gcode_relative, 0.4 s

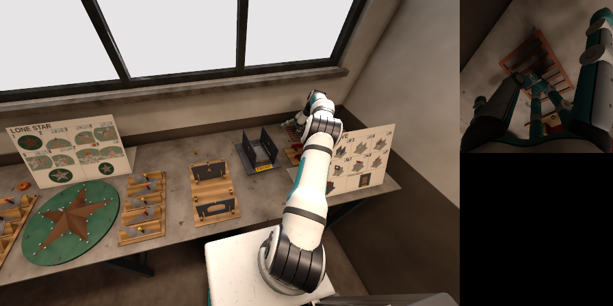R 699 -428 31, 17 -1 -98, -98 9 -17, 0, tips 0 -9 147, 107 -35 135, 6 6 147, -5 6 148, -107 -35 134. Base. Camera 19 166 750, 63 -15 -76, -23 -97 0

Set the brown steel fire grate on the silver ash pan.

G91 G1 X0.2 Y-0.2 Z15.7 A0.0 B0.0 C0.0 S18.2
M100 (index) -3.3 1.3 2.7
M100 (middle) 0.4 0.3 1.2
M100 (ring) 0.8 -1.0 0.7
M100 (little) 5.2 1.7 3.9
